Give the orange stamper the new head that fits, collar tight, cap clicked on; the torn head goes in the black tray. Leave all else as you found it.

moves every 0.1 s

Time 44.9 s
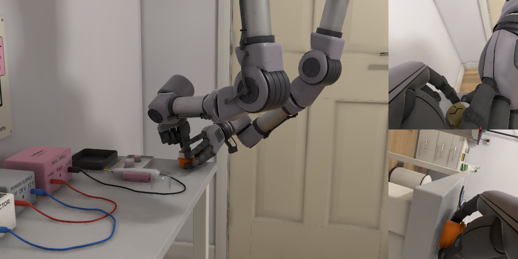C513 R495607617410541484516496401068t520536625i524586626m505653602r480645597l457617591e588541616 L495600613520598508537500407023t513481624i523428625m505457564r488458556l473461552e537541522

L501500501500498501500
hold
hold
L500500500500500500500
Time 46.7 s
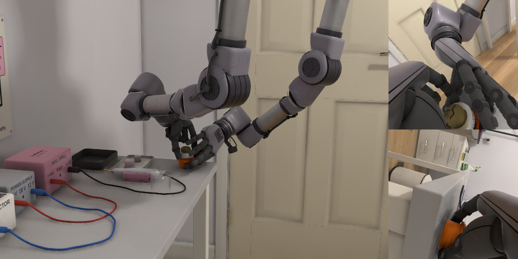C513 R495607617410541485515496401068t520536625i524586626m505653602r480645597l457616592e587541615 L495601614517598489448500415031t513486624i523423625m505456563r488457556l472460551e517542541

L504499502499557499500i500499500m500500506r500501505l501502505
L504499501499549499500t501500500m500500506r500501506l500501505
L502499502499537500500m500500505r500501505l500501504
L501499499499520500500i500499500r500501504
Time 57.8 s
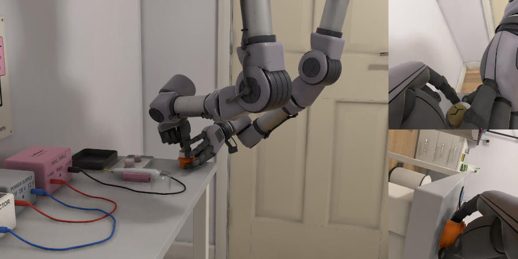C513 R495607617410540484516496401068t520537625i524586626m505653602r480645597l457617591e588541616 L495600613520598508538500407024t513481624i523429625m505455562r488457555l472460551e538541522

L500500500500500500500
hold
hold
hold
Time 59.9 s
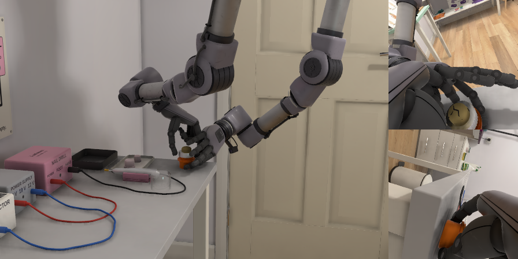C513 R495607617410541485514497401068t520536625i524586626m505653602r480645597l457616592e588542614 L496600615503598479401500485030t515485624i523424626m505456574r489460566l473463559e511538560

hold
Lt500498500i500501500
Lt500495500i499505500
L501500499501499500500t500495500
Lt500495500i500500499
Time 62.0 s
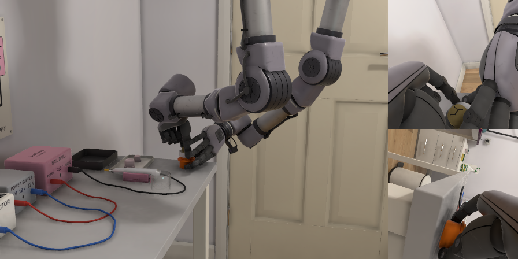C513 R495607617410540484516496401068t520537625i524586626m505653602r480645597l457618591e588541616 L495600613520598507537500407024t513481624i523429626m505455563r488458556l472460551e538541522

hold
Lt504488498i499512497
Lt502496500i500504500
L501500500500500500500t500501500i500499500r500501500
hold
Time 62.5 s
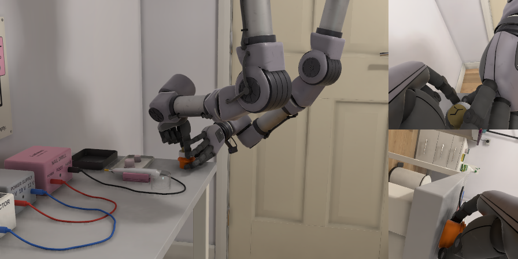C513 R495607617410540484516496401068t520536625i524586626m505653602r480645597l457618591e588541616 L495600613520598507537500407025t513481624i523428626m505455563r488457556l472460551e538541522

L501500500500502501500t501501500
L501500501500513501500t501501500i500499500
L500501502500526500500t501504500i500498500
L500501503500541500500t501506500i500496500
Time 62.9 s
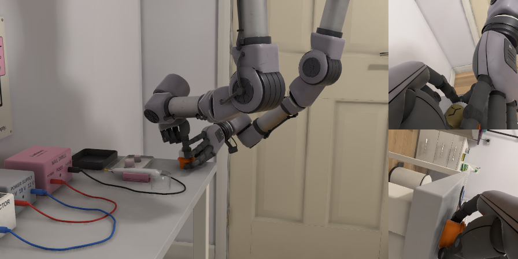C513 R495607617410541485515496401068t520537625i524586626m505653602r480645597l457617592e587541615 L495600613520598503517499401028t513483624i523425626m505455563r488458556l472460551e533542524

L500500504500552500500
L500499504501559500500t501501500m500501505r500501504l500501504
L501498504500559499500t501499500m500501506r500501505l501502505
L503499503499560499500t501498500m500500506r500500506l501502506
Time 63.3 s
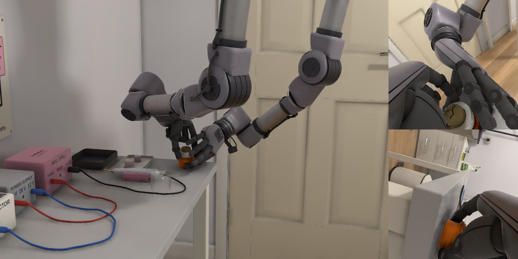C513 R495607617410541485515496401068t520536625i524586626m505653602r480645597l457616592e587541615 L496600614516598488439500421033t514487624i523422626m505456567r488459559l473461554e517542541

L503499503499557499500m500500506r500501506l500501505
L503499501499548499500t501499500m500500505
L503499501499537500500r500501503
L502499499499520500500i500499500
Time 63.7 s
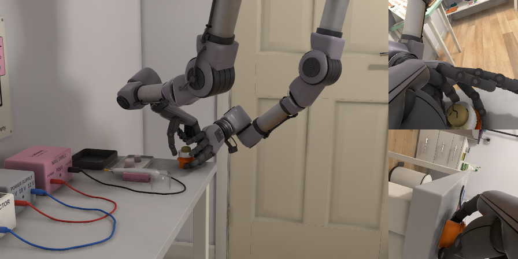C513 R495607617410541485515496401068t520536625i524586626m505653602r480645597l457616592e588542615 L496600615504598480402500478031t515485624i523424626m505456573r489460565l473462559e511538558

L502499499499508500500
L502500498i500497500
hold
Lt500498500i500501500m500500501l500500501
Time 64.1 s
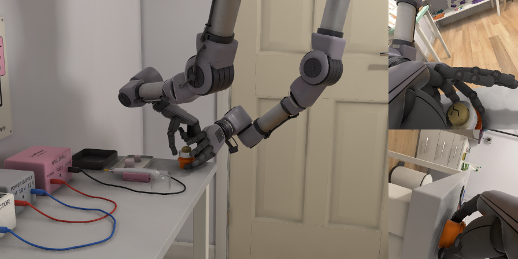C513 R495607617410541485514497401068t520536625i524586626m505653602r480645597l457616592e588542614 L496600615503598479401500485030t515485624i523424626m505456574r489460566l473462559e511538560

L501500499501499500500t500495500i499505500
L501500499501498500500
Lt500496500i500499500
Li500504499
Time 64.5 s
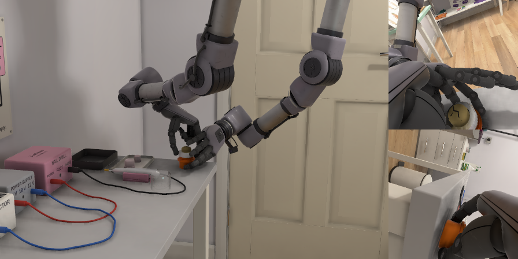C513 R495607617410541485515496401068t520536625i524586626m505653602r480645597l457616592e588542615 L496600615504598480401501483026t515482624i523427626m505456574r489460566l473462560e511538560

L501501499500498501500t501491499i499511498m500500497r500500498l500500498
L501501499500494501500t502484497i499517495r500500497
L499501499500480500500t502483497i499517496m500500497r500500497l500500497
L498501498500465500500t503481496i499517495m500500497r500500497
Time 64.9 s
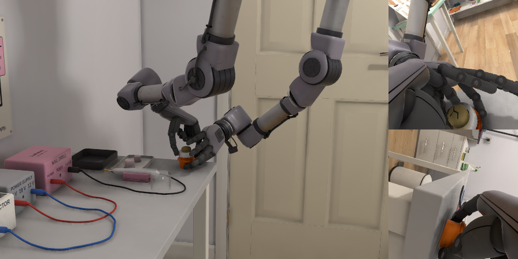C513 R495607617410541485515496401068t520537625i524586626m505653602r480645597l457616592e588541615 L496600615508598481407501464024t513481624i523429625m505456571r489460563l473462557e511539557

L497501497500451501500m500500497r500500497l500500498
L497501497500443501500m500500497r500500497l500500498
L498501496500440500500t505482497m500500497r500499497l500500498
L499501496500440500500
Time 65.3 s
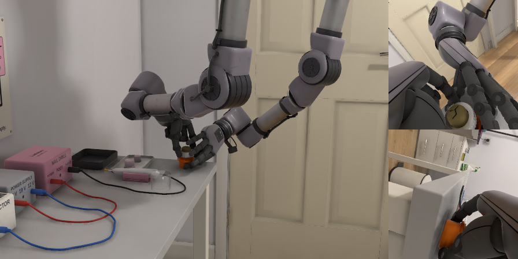C513 R495607617410541484515496401068t520537625i524586626m505653602r480645597l457616592e587541615 L495600614519598491462499407024t513481624i523429625m505456567r488459559l473462555e519542537

L500500496501446500500m500500497r500499498l500499498
L500500496501456500500
L500498498501473500500m500500497r500499498l500499498
L501496500501490500500
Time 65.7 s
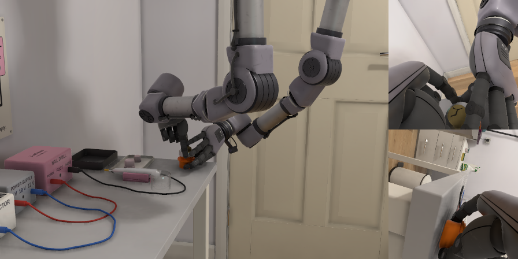C513 R495607617410541485515496401068t519537625i524586626m505653602r480645597l457616592e587541615 L495599614521598502512500401024t513481624i523429625m505456564r488458557l473461552e531542525

hold
Lm500499499r500499499l500499499
hold
hold
L500492500
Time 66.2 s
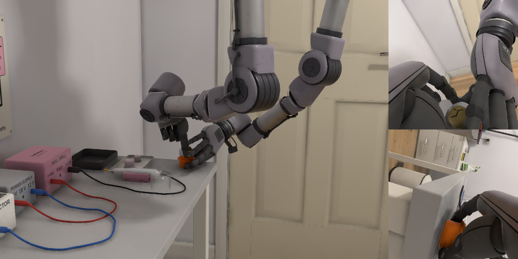C513 R495607617410541485515496401068t520537625i524586626m505653602r480645597l457616592e588541615 L495599614521598503514500401024t513481624i523429625m505455562r488457555l472460551e532542524

L500485500
L500482499t505485497i499515496l500499499
L499483498t504490498i499510498
L495487493t503492499i499508499
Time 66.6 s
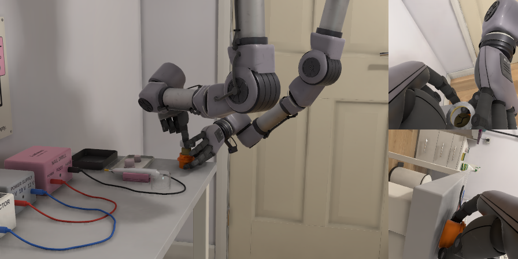C513 R495607617410541485515496401068t520537625i524586626m505653602r480645597l457616592e587541615 L495592613521598503514500401025t516482624i523429625m505455562r488457555l472459551e532542523

L490490485500501500500m500500501r500500501l500500501
L483494471500503500500t501491499
L478499461500504500500t500491499
L479500454500504500500t500490499i499510498
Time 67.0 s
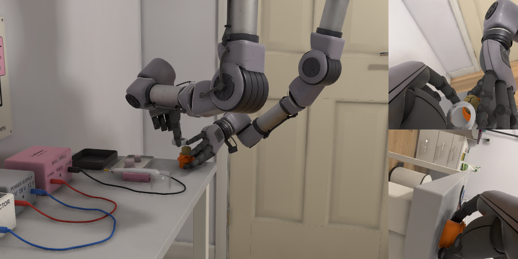C513 R495607617410541485515496401068t520536625i524586626m505653602r480645597l457616592e587541615 L489589602520598503510500401025t516482624i523428626m505455563r488457556l472459551e523539511

L484500452500503500500t501489498i499511497
L489501450500503500500t501491499i499509498
L493501448499504500500t502489499i499510498
L495501449499504500500t502487498i499512497
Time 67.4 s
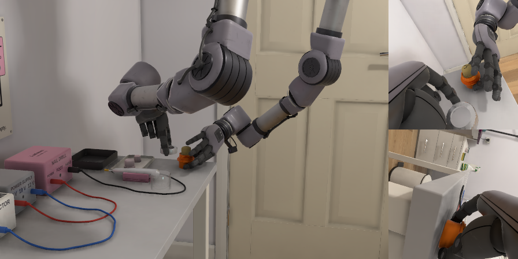C513 R495607617410541485515496401068t520536625i524586626m505653602r480645597l457616592e587541615 L483589581521598501505500400025t515482625i523429626m505455563r488457556l472459551e514529490

L496501449500504500500t502485497i499514496l500500499
L496501449500503500500t502484497i499515496m500500499r500500499
L495501449500503500500t502483496i499516496
L495503449500504500500t502482496i499517496
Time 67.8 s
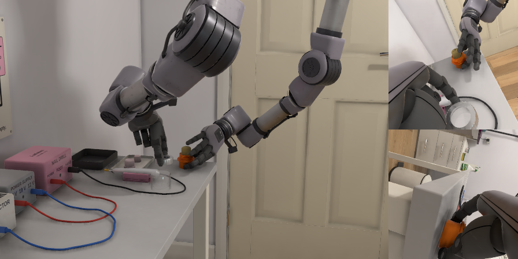C513 R495607617410541485515496401068t520536625i524586626m505653602r480645597l457616592e587541615 L482589559521598500500500400025t515481624i523429625m505455563r488457556l472459551e507512472

L496507454500504500500
L498514466
L499520480500501500500
L500524491t503489498i499511497
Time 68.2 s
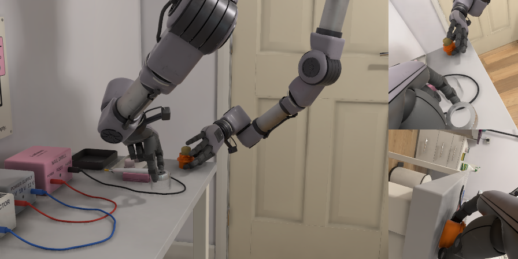C513 R495607617410541485515496401068t520537625i524586626m505653602r480645597l457616592e587541615 L480594543521598500496501400024t514481624i523429626m505455562r488457555l472459551e507505467

L500525497t502494499i499507498
L500525500m500500501r500500501l500501501
L500524500t501492499i499508499m500500502
L500519500t501490499i499509499
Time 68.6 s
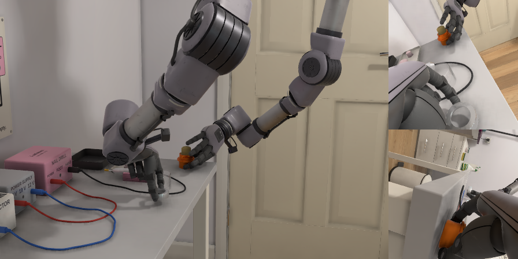C513 R495607617410541485515496401068t520537625i524586626m505653602r480645597l457616592e587541615 L480605543521598500496501400025t515482624i523428625m505455563r488457556l472460551e512514473

L500513500t501491499
L500506500
Li499508498m500500499
Lt501490499i499510498
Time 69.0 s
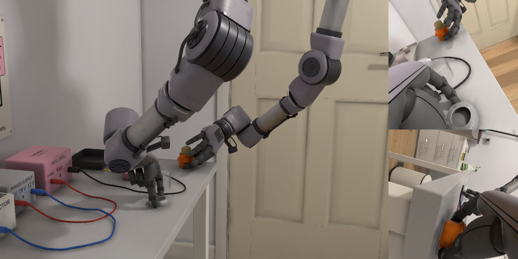C513 R495607617410541485515496401068t520537625i524586626m505653602r480645597l457616592e587541615 L480608543521598499496500400025t515482624i523428626m505455564r488457556l472460551e513516475

Lt501489498i499511497
L500500500t501487498i499513497
Ll500499499
Lr500500499
hold
Lt501489498i499511497
L500501500500499500500t500495499i499504499
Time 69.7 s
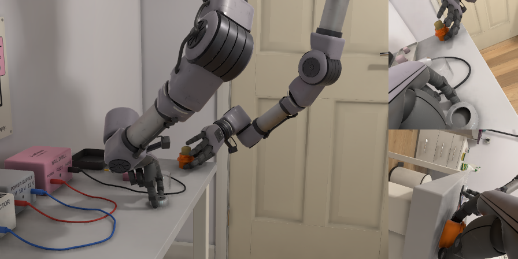C513 R495607617410541485515496401068t520537625i524586626m505653602r480645597l457616592e587541615 L480608543521598499496500400025t515481624i523429626m505455563r488457556l472459551e513516475

Lt500501500i500499500r500500501
L500501499500499500500
Lt500501500
L501492500t500502500i500500499
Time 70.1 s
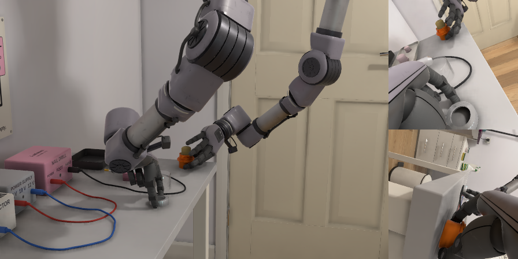C513 R495607617410541485515496401068t520537625i524586626m505653602r480645597l457616592e587541615 L480608543521598500497500400027t515482624i523426626m505455563r488457556l472459551e513516475

L501479500t500504500i500499500
L500471503500501500500t500506500i500494500m500501502r500501502l500501502
L501469508500502500500t500504500m500501505r500501505l500501504
L502471520501503501500t500501500i500497500m500502507r500502506l500501504
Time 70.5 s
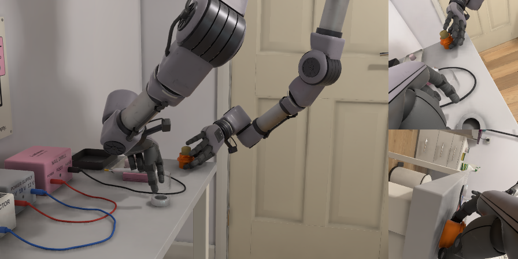C513 R495607617410541485515496401068t520537625i524586626m505653602r480645597l457616592e587541615 L480597544520598499496500400034t515488624i523422626m505456566r488458559l472460553e509508469

L504475532501505502500t500498500m500501507r500502506l500501505
L504484544501507503500m500500505r500501504l500501504
L505493551501509504500m500499503r500500503l500501504
L506497555502510504500l500501502
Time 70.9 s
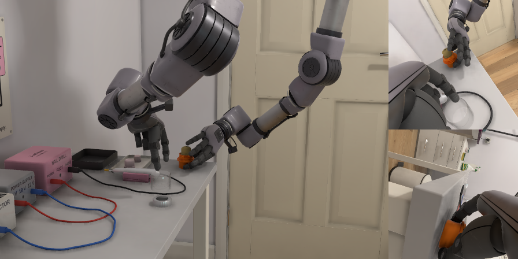C513 R495607617410541485515496401068t520537625i524586626m505653602r480645597l457616592e587541615 L482590561515599498486501401032t515486624i523421626m505457573r489460565l473462558e508516476

L506499555502510504500m500500501r500500501
L506500555501510504500
L506500556501509504500
L509499555501509504500
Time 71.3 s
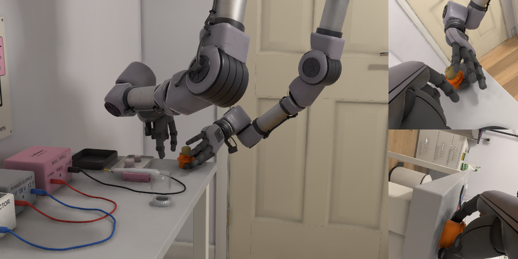C513 R495607617410541485515496401068t520537625i524586626m505653602r480645597l457616592e587541615 L484590585509600499472501404032t515486624i523421626m505457574r489460566l473462559e514534499

L513499552501510504500
L520499550502510505500
L525500548502510504500
L523505536501507503500
